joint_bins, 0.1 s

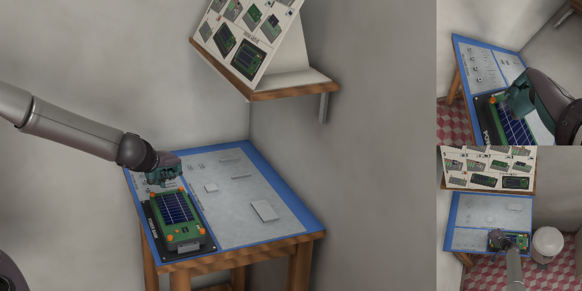R joints -15 11 -23 113 70 31 -88, 545 51 69, 19 10 -98, 87 45 21, 0, tips 21 44 80, 17 47 124, 6 44 74, -10 40 66, -22 39 60. Torso joints 485. Base. Camera -9 -928 771, 53 71 -47, 80 -60 0

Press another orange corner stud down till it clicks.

130 134 129 123 131 130 126 0 128 128 128 128 128 128 128 128 128 128 128 128 128 128 128 128 128 128 128
